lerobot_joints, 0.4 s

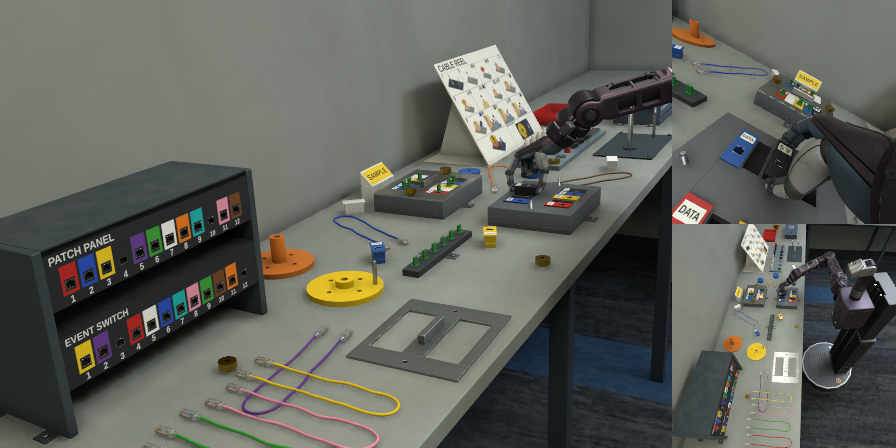R joints 108 96 -124 114 68 -36 44, 427 -377 54, 9 27 -96, 98 -20 4, 39, tips 12 13 104, 20 65 105, 6 64 105, -8 36 47, -18 35 42. Torso joints 640. Base. Camera 132 1207 529, 40 -86 -32, -91 -40 -8
{"j1.pos": 108.3, "j2.pos": 96.2, "j3.pos": -123.9, "j4.pos": 114.1, "j5.pos": 68.3, "j6.pos": -35.8, "j7.pos": 43.9, "grip.pos": 48, "thumb_x.pos": 12.2, "thumb_y.pos": 13.2, "thumb_z.pos": 104.0, "index_x.pos": 19.8, "index_y.pos": 64.9, "index_z.pos": 105.1, "middle_x.pos": 5.6, "middle_y.pos": 63.8, "middle_z.pos": 105.0, "ring_x.pos": -8.3, "ring_y.pos": 35.8, "ring_z.pos": 47.1, "little_x.pos": -18.4, "little_y.pos": 35.0, "little_z.pos": 42.5, "t1.pos": 640.3, "forward.pos": 0.0, "left.pos": 0.0, "turn_left.pos": 0.0}

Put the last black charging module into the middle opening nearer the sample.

{"j1.pos": 108.3, "j2.pos": 96.2, "j3.pos": -123.9, "j4.pos": 114.1, "j5.pos": 68.3, "j6.pos": -35.8, "j7.pos": 43.9, "grip.pos": 54, "thumb_x.pos": 12.3, "thumb_y.pos": 9.6, "thumb_z.pos": 104.0, "index_x.pos": 19.8, "index_y.pos": 68.1, "index_z.pos": 105.0, "middle_x.pos": 5.7, "middle_y.pos": 67.0, "middle_z.pos": 105.0, "ring_x.pos": -8.3, "ring_y.pos": 35.9, "ring_z.pos": 47.0, "little_x.pos": -17.8, "little_y.pos": 34.2, "little_z.pos": 43.0, "t1.pos": 640.3, "forward.pos": 0.0, "left.pos": 0.0, "turn_left.pos": 0.0}
